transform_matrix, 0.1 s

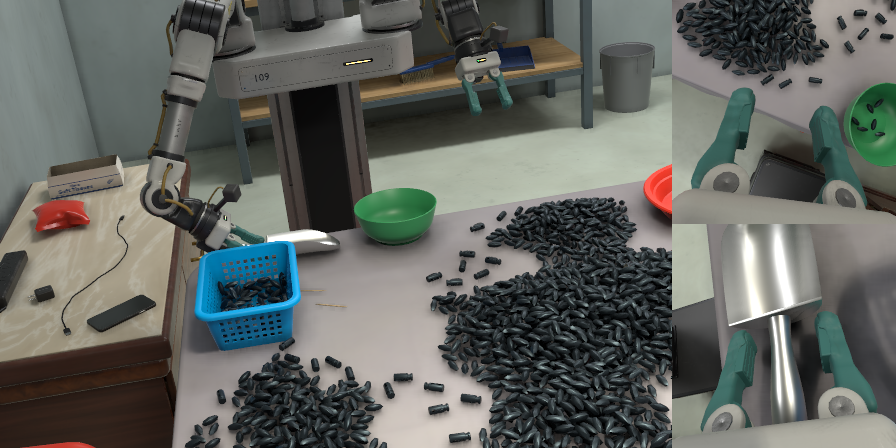R 482 -172 23, 1 76 -65, 100 -3 -2, 47. L 412 290 198, 61 11 -79, 17 -98 0, 44. Camera 1940 -99 717, -91 5 -42, 11 99 -13
right matrix: 0.032 0.999 0.007 0.482 0.650 -0.026 0.760 -0.172 0.759 -0.020 -0.650 0.023; gripper: 0.047
left matrix: 0.775 0.173 0.608 0.412 0.137 -0.985 0.107 0.290 0.617 0.000 -0.787 0.198; gripper: 0.044

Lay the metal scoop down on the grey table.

right matrix: 0.032 0.999 0.007 0.482 0.651 -0.026 0.759 -0.172 0.759 -0.020 -0.651 0.024; gripper: 0.048
left matrix: 0.775 0.173 0.608 0.412 0.137 -0.985 0.106 0.291 0.617 0.001 -0.787 0.199
